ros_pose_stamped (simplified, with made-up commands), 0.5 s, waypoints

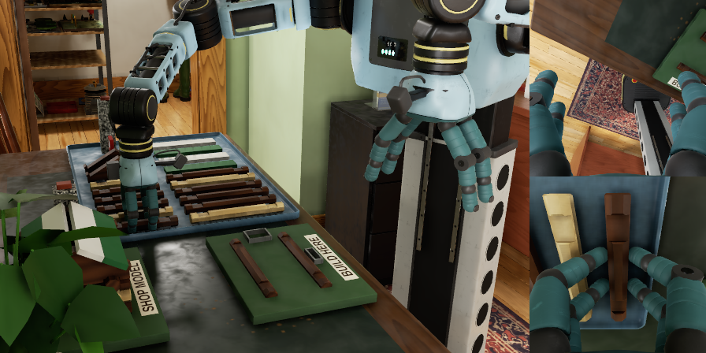R 523 -305 22, 0 0 -100, 45 89 0, 18, tips 19 -16 131, 19 17 131, -19 17 131, -19 -16 132. L 508 263 254, 0 0 -100, 0 -100 0, 112, tips 19 66 131, 19 -66 131, -19 -66 131, -19 66 131. Base. Camera 1165 617 527, -68 -64 -35, -69 72 1
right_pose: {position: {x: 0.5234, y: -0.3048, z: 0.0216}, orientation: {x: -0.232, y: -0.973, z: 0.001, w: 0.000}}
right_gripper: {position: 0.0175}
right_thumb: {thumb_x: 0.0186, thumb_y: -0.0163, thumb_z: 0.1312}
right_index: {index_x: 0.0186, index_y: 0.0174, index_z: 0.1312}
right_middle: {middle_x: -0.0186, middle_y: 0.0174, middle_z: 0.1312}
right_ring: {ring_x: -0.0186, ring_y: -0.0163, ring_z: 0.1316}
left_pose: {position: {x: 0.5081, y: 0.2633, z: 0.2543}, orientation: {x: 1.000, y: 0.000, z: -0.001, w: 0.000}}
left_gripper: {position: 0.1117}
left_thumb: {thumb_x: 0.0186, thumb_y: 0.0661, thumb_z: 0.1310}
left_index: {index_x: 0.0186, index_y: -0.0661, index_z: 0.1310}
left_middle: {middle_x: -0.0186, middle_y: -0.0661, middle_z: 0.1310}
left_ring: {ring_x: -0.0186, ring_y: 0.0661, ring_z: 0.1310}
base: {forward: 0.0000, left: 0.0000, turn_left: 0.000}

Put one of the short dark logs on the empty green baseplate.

right_pose: {position: {x: 0.5237, y: -0.3027, z: 0.0372}, orientation: {x: -0.225, y: -0.974, z: 0.001, w: 0.001}}
right_gripper: {position: 0.0002}
right_thumb: {thumb_x: 0.0186, thumb_y: -0.0053, thumb_z: 0.1258}
right_index: {index_x: 0.0186, index_y: -0.0009, index_z: 0.1229}
right_middle: {middle_x: -0.0186, middle_y: -0.0018, middle_z: 0.1230}
right_ring: {ring_x: -0.0186, ring_y: 0.0015, ring_z: 0.1238}
left_pose: {position: {x: 0.5086, y: 0.2629, z: 0.2545}, orientation: {x: 1.000, y: 0.000, z: -0.001, w: 0.000}}
base: {forward: -0.0002, left: -0.0003, turn_left: 0.000}
